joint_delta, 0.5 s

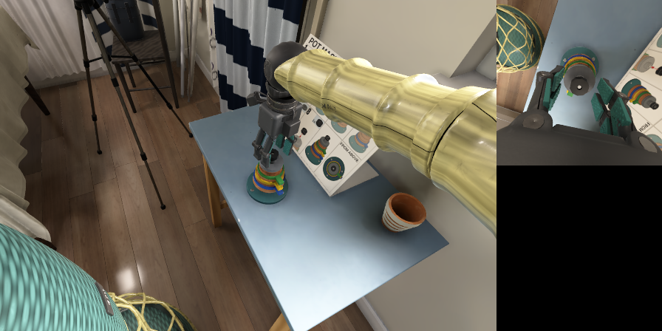R joints 124 19 64 105 120 71 165, 653 76 918, -1 0 -100, 100 -2 -1, 60. Torso joints 471. Camera 314 -225 1413, 41 47 -78, 79 -61 4

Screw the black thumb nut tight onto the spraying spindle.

R532504521477542544481500
